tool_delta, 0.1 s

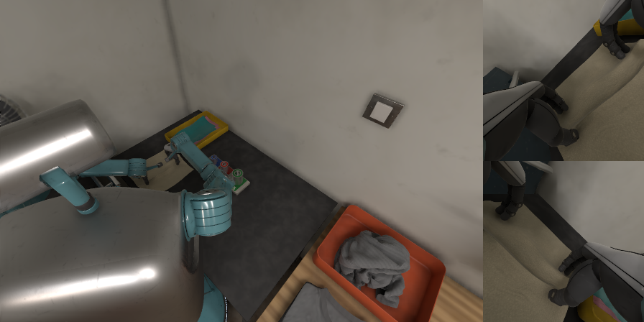R -341 888 759, 0 100 0, -70 0 71, 40, tips 16 18 124, 21 72 125, 4 75 125. L -465 888 637, 0 100 0, 69 0 -72, 42, tips 15 -17 124, 21 -72 124, 4 -76 125. Base. Camera 903, 1 76 65, 100 -1 0

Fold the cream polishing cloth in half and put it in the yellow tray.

R500503504500500500487t500510499i500497500m500496500 L499495504501500500487t501490499i500504500m500504500 B500500500
